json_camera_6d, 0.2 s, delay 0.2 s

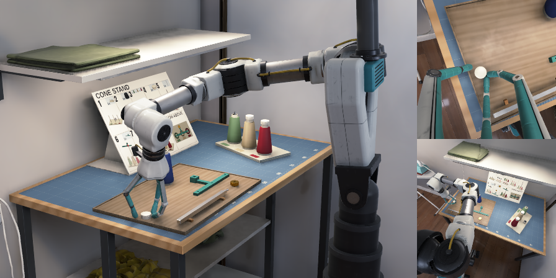R -158 208 1864, -7 82 57, 98 -6 20, 28, tips 0 -46 200, 7 4 200, -7 4 199. Camera 772, 0 -96 -30
{"arm": {"position": [-0.158, 0.208, 1.864], "rotation": [-0.198, -0.571, 0.796, 0.978, -0.060, 0.200], "gripper": 0.028, "thumb": [0.000, -0.046, 0.200], "index": [0.007, 0.004, 0.200], "middle": [-0.007, 0.004, 0.199]}}

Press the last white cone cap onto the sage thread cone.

{"arm": {"position": [-0.158, 0.209, 1.865], "rotation": [-0.198, -0.573, 0.795, 0.978, -0.061, 0.199], "gripper": 0.005, "thumb": [0.000, -0.036, 0.200], "index": [0.002, 0.001, 0.200], "middle": [-0.002, 0.001, 0.199]}}
